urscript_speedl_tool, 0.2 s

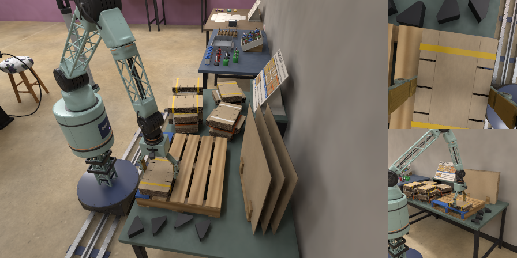R -198 933 796, 0 100 0, -98 0 17, 150. Base. Camera 1055, -2 63 78, 100 3 0

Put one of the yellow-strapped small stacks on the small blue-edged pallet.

speedl(in_tool([-0.002, -0.001, 0.002, 0.00, 0.00, 0.00]), a=5)
rq_move(7)
set_base([0.000, 0.000, 0.00])
